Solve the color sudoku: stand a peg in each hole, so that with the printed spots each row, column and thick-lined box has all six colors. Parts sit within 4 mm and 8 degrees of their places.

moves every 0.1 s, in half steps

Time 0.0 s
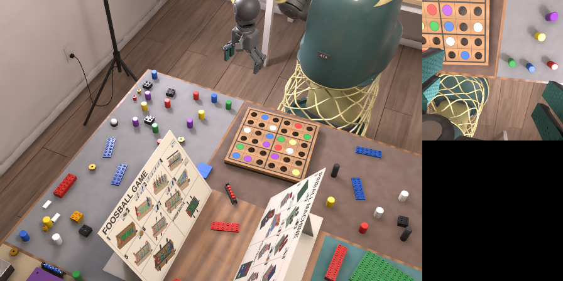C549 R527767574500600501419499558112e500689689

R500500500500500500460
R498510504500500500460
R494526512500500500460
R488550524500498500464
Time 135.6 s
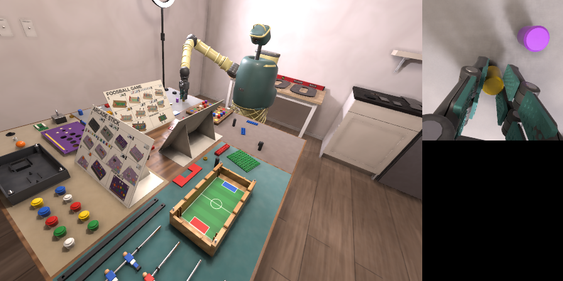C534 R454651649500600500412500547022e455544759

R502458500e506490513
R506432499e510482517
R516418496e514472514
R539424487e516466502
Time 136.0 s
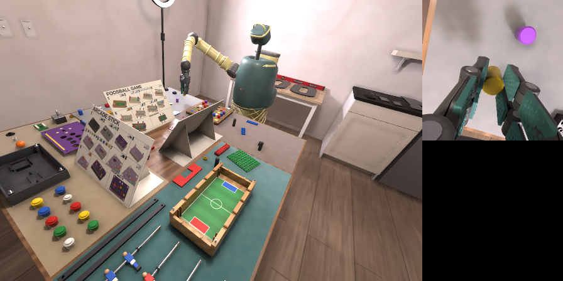C534 R456636648500600500412500548022e457540762

R564438479
R583458474
R595474473e517466461
R603488469e514472456
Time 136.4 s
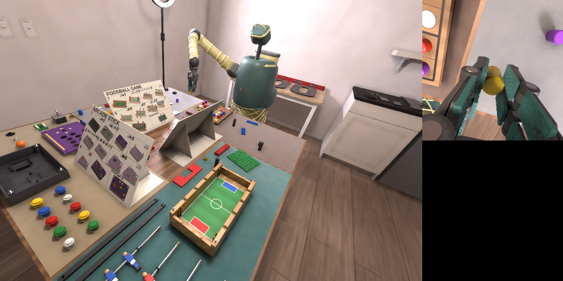C534 R475628643499600500412499548022e461532757

R602496467500498498500e517472447
R602500467e518472443
R605500469e520472441
R605500469e524472438
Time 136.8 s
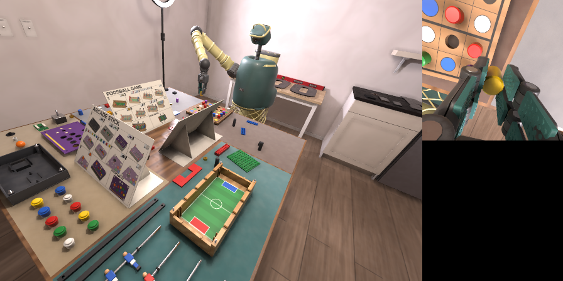C534 R498628636499600500412499547022e466525744

R603500469e527472434
R603502469e529472431
R604502467e532474429
R603508469e536478424
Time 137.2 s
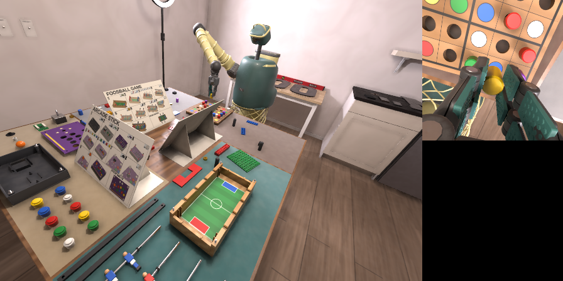C534 R520628629499600500412499547022e473518728

R597516470e536482424
R581524474e530492429
R564532481
R537532489
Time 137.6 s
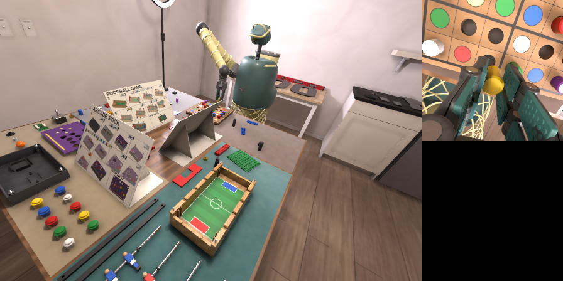C534 R536634624499600500412499547022e480515712

R518526496
R506514499500500498500
hold
R500500498
hold
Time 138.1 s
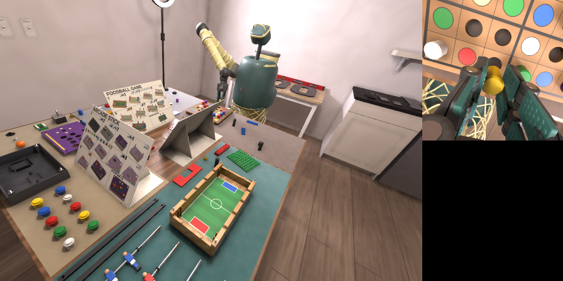C534 R537637624500600500412500547022e481516709

R500502500
R498512500
R496524499
R495530497e494516485
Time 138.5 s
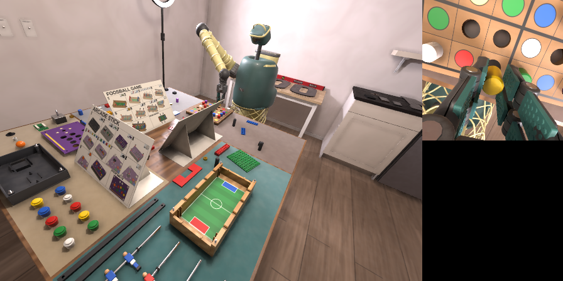C534 R537640624500600500412500547022e481517708

R497530496e494516485
R500524498e498510486
R502518500e499506490
R502516502
